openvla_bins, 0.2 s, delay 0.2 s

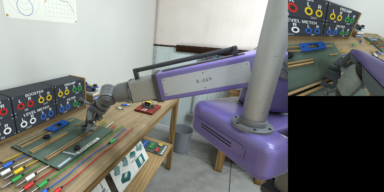R -258 139 842, -37 91 20, -32 -32 89, 29, tips 15 11 123, 15 78 123, 7 32 72, -8 28 65, -17 30 57. Base. Camera 466, 5 -95 -32

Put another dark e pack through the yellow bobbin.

132 108 125 128 127 128 39 128 128 128 128 128 128 128 128 128 128 128 128 128 128 128 128 128 128
